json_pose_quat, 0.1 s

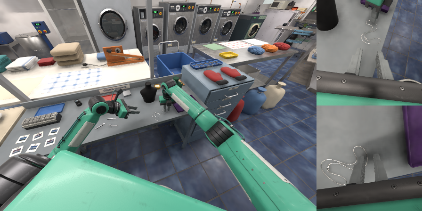R 655 120 874, -1 0 -100, 48 -87 -1, 18. L 495 273 988, 60 -50 -62, -65 -76 -1, 28. Camera 132 26 1457, 67 20 -72, 29 -96 0
{"right": {"position": [0.655, 0.120, 0.874], "rotation": [0.003, -0.968, -0.250, 0.006], "gripper": 0.018}, "left": {"position": [0.495, 0.273, 0.988], "rotation": [0.145, 0.844, -0.314, 0.411], "gripper": 0.028}}

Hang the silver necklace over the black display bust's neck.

{"right": {"position": [0.656, 0.119, 0.864], "rotation": [0.003, -0.968, -0.251, 0.005]}}
